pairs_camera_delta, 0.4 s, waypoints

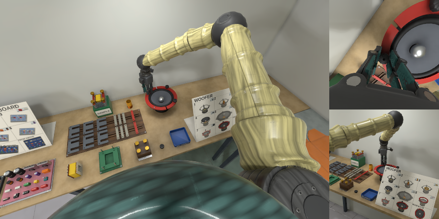R -121 -140 1015, 1 61 79, 71 56 -43, 25. Base. Head -19 52. Camera 846, 0 -62 -79

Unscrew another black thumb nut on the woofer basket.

position x=-1 y=+2 z=+1 rotation rx=-0.3 ry=+18.5 rz=+24.5 grip=+12 | base forward=+0 left=+0 turn_left=+0.0
